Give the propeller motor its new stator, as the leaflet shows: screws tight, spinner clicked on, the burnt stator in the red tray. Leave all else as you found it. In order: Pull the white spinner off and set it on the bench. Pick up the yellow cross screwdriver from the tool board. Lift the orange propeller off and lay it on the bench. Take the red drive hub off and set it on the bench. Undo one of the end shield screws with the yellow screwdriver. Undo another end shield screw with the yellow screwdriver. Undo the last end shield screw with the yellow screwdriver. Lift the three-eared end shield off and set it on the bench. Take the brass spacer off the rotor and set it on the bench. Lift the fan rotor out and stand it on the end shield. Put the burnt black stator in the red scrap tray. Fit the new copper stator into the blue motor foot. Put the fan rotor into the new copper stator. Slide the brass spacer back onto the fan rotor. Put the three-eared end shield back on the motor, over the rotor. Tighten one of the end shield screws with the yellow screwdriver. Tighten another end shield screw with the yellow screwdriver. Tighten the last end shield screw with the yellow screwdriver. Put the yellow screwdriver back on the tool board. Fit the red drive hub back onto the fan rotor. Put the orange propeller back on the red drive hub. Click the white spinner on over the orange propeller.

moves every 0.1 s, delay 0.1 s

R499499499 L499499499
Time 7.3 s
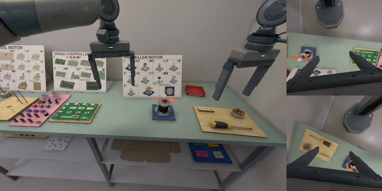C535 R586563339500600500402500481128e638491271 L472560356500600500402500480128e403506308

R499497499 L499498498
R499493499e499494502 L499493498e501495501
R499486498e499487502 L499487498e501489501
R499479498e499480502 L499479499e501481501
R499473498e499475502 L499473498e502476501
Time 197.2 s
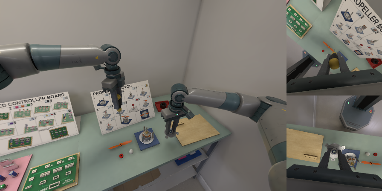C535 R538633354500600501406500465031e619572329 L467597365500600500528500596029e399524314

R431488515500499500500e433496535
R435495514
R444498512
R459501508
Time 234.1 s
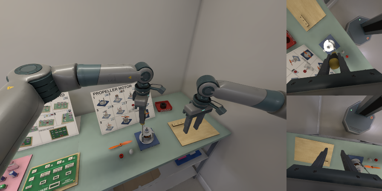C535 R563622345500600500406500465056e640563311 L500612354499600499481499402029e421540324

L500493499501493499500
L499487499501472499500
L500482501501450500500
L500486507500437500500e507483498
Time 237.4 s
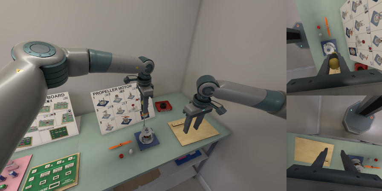C535 R563622345500600500406500465056e640564311 L502611372500600500469500595029e434525322

L499502499500523500500
L499503499500546500500
L499502499500564500500
L499502499500571500500
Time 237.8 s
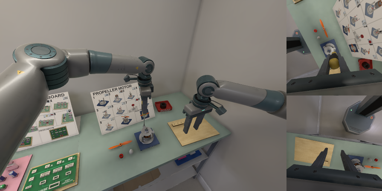C535 R563622345500600500406500465056e640564311 L502611372500600500496500600029e434526323

L499502499500574499500
L499502500500575499500
L499502500500575499500
L499502500500575500500
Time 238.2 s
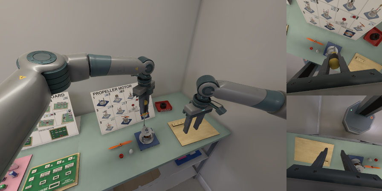C535 R563622345500600500406500465056e640563311 L502611372500600500569500572029e432531324

L500502499500575499500
L500502499500575499500
L500502499500575499500
L500502499500576499500e501511502
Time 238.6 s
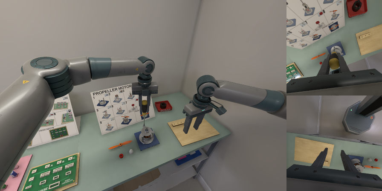C535 R563622345500600500406500465056e640563311 L502611372499600499600501498029e432535325

L500502499500576499500
L500502498500576499500
L500502498500575499500
L500502498500575499500
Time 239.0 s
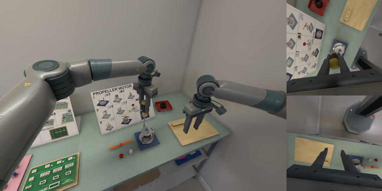C535 R563622345500600500406500465056e640563311 L502611372499600499566500425029e432537325

L499502498500575499500
L499502498500575499500
L499502498500575499500
L499502498500575499500
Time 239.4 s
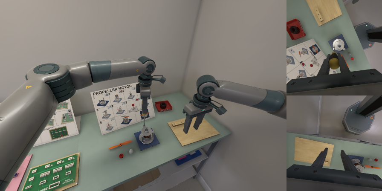C535 R563622345500600500406500465056e640563311 L503611372499600500491500400029e431540326

L499502498500575499500
L499502498500575499500
L499502498499575499500
L499501498499572499500
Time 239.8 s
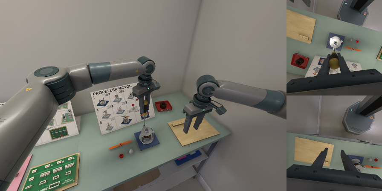C535 R563622345500600500406500465056e640563311 L502611371499600500421500439029e430542326

L499498498500553499500
L499495498500527499500
L500495498500490499500
L500495498500459500500
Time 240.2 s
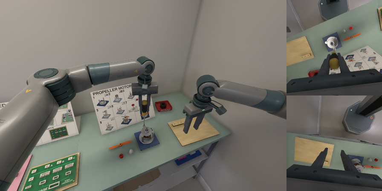C535 R563622345500600500406500465056e640563310 L502611371500600500401500487029e430544326

L500496499500439500500e506493500
L500498499500430500500e506493500
L500498500500426500500
L499499500500423500500
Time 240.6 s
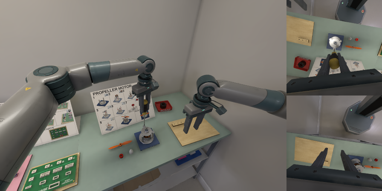C535 R563622345500600500406500465056e640563310 L503610371499600500428499430029e430542326

L499498500500422500500
L499499499501422500500
L499498499501422500500
L499499499501421500500
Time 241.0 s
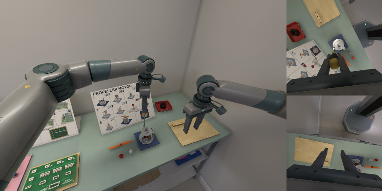C535 R563622345500600500406500465056e640563310 L503610372499600500506500400029e431539325

L498499499500421500500e504492499
L498499499500421500500
L498498499500421500500
L498498499500421500500
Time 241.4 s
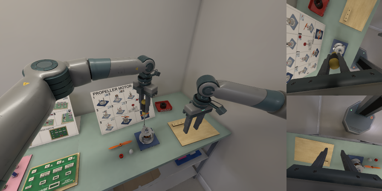C535 R563622345500600500406500465056e640563310 L502610372500600499581500441029e431537325

L498498498501421500500
L498499498501422500500
L498499498501422500500
L498499498500421500500e506488498
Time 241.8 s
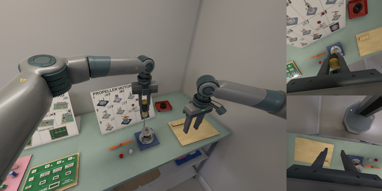C535 R563622345500600500406500465056e640563310 L502610372500600500597500524029e431533324

L499498498500421500500
L499498498500421500500
L499499498500421500500
L499499497500423500500
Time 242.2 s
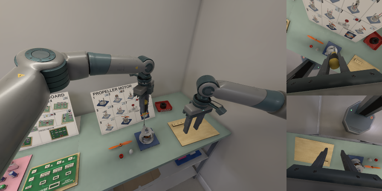C535 R563622345500600500406500465056e640563310 L502610372500600500544500590029e432529323

L499501498500441500500
L499504498500464500500
L499504498
L499503498
